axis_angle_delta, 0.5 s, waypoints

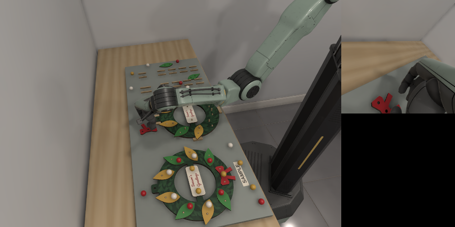R 618 331 922, 3 -4 -100, 79 -61 5, 17, tips 22 31 129, 23 82 131, 8 52 90, -14 49 79. Base. Camera 310 901 1636, 23 -65 -72, -95 -30 -3

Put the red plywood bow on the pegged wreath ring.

position: 0.5 -0.1 0.0; rotation: 0.01 -0.01 1.00 33.9; gripper: 1.7; thumb: 0.1 0.0 0.1; index: 0.0 0.0 0.0; middle: 0.0 0.0 0.0; ring: 0.0 0.0 0.0
base: 0.0 0.0 0.0
